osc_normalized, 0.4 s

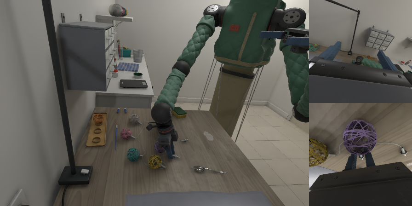R 938 53 15, -12 32 -94, -94 -35 0, 24. L 802 266 540, 70 -71 -7, -71 -70 5, 110. Camera 1479 322 557, -72 -53 -44, -62 78 10

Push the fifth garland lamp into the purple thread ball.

[-0.005, 0.000, 0.005, -0.002, 0.002, -0.014, 0.99, 0.001, 0.002, -0.001, 0.000, 0.000, 0.000, -1.00]
